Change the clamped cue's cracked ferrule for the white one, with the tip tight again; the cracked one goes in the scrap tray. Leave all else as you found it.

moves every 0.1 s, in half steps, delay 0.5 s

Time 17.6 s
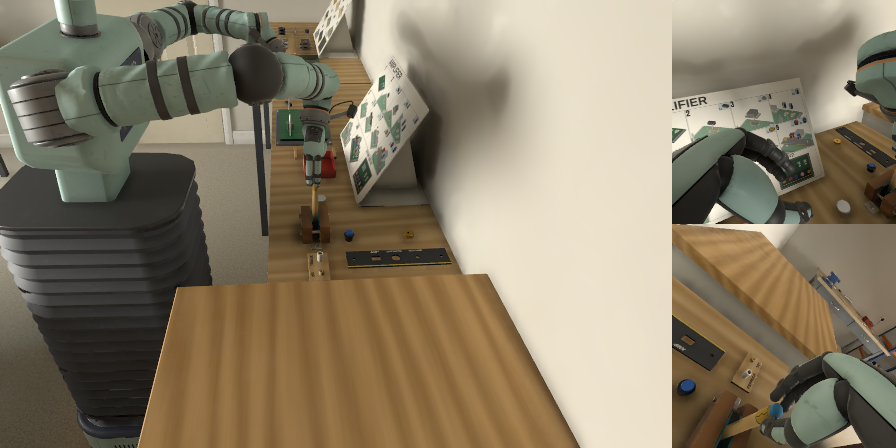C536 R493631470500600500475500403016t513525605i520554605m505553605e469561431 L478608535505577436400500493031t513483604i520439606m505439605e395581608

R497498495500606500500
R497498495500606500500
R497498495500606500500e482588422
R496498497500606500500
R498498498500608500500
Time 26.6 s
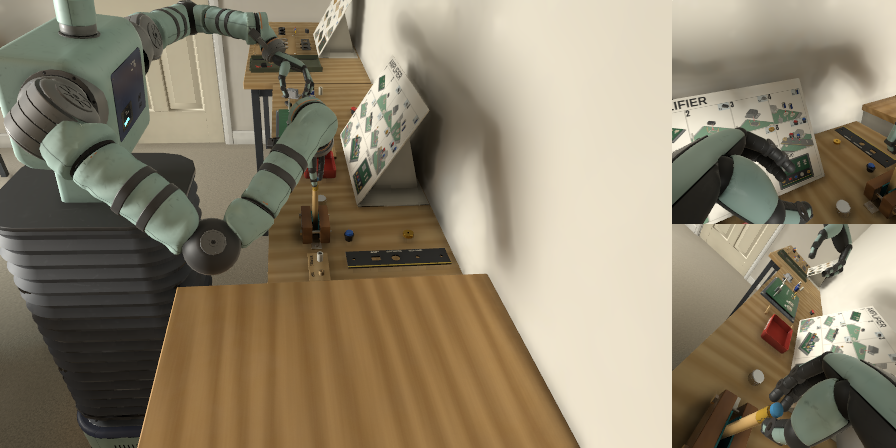C536 R493631469501600500515500599015t512525604i520553605m505553605e453618393 L478608535505577436400500493031t513483604i520439606m505439605e395581608

R498498498500492500500i500494499m500495500
R498498498500480500500t500503501i500494500m500501500
R498498498500462500500t500501499i499498499m500499499
R498498498500432500500t500507497i498497498m500496498
R500498498500406500500t501512495i498496497m500493497e542438529
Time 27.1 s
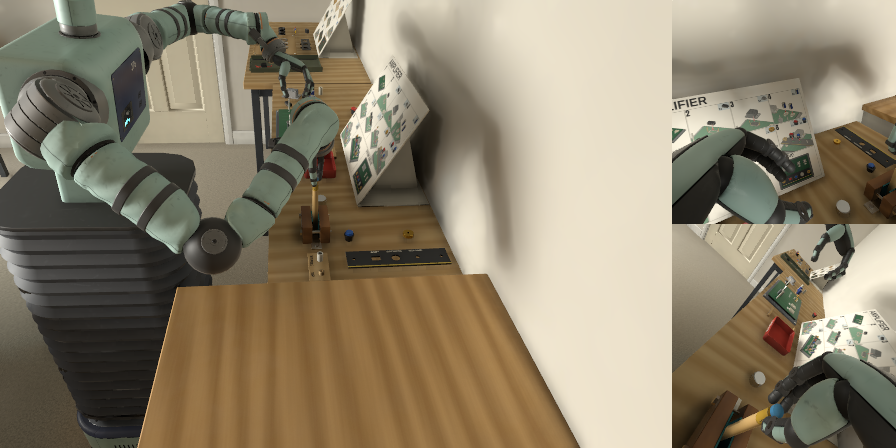C536 R493631470500600500512500599010t513527604i520549606m505550605e454618393 L478608535505577436400500493031t513483604i520439606m505439605e395581608

R500496498500396500500t501514495i499494497
R500496500500394500500
R498496500500394500500t500512496
R498496500500394500500
R498496500500394498500t499512496
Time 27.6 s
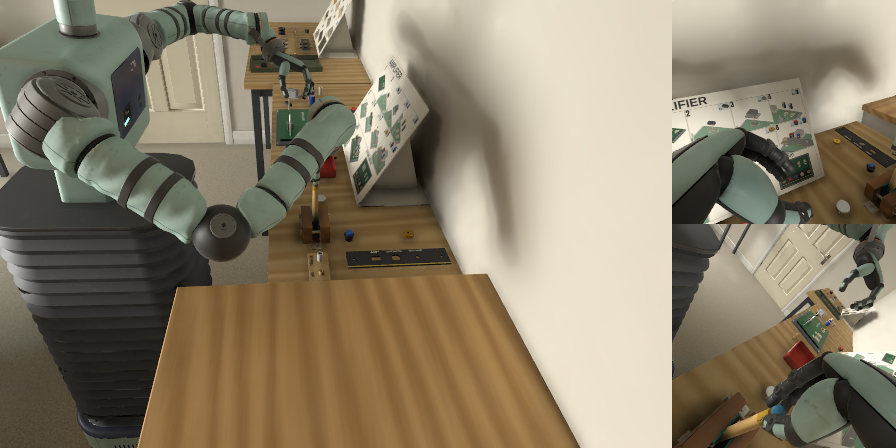C536 R493631470500600500470500596006t513529604i520546605m506549605e458612394 L478608535505577436400500493031t513483604i520439606m505439605e395581608

R498496502500392498500
R498496502498392498500
R496494499498394498500
R496496499498392498500e491450557
R496496499498392500500
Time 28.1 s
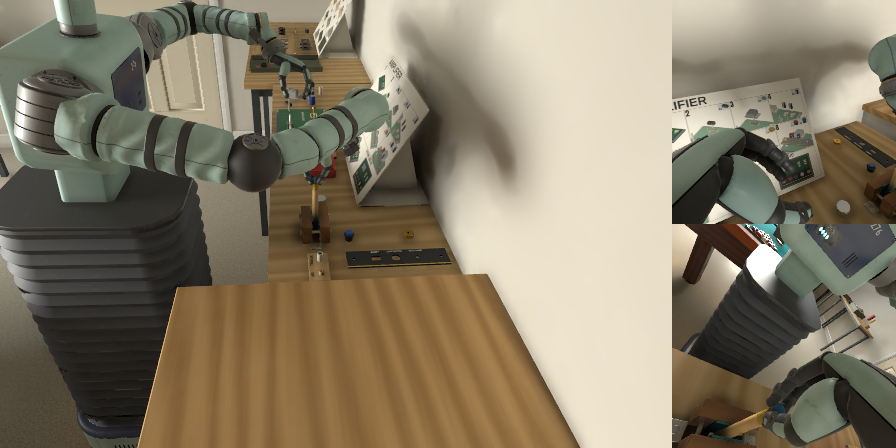C536 R493631470499600500403499525005t514530604i521546605m506548605e469588410 L478608535505577436400500493031t513483604i520439606m505439605e395580608

R494496499498390500500m499493497
R494496499500390498500
R494496497500392498500
R496496497500392500500e499468480
R496496497500392500500
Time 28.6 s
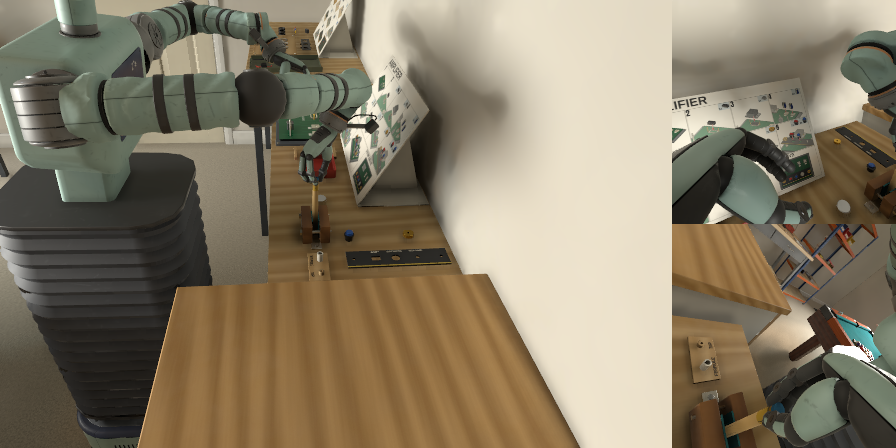C536 R493631470500600501428500431004t514531604i521546605m506549605e470570429 L478608535505577436400500493031t513483604i520439606m505439605e395580608

R496496497500392498500
R496496497500394498500t498512495i498494498
R496496497500394500500e500482437
R496496497500394500500
R497496495502392500500
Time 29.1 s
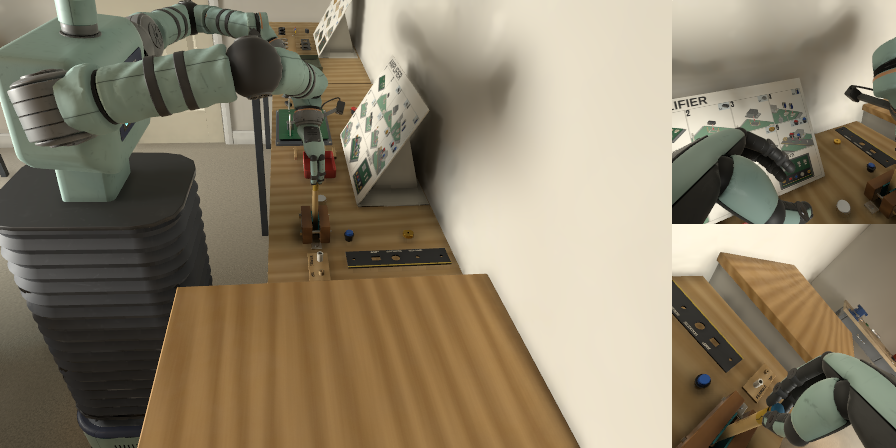C536 R493631470499600500523500403004t514530604i521546605m505548605e468558429 L478608535505577436400500493031t513483604i520439606m505439605e395580608

R497496495502392500500
R497496495502394500500
R497496495502394500500
R499496496502402500500
R498496498502440500500
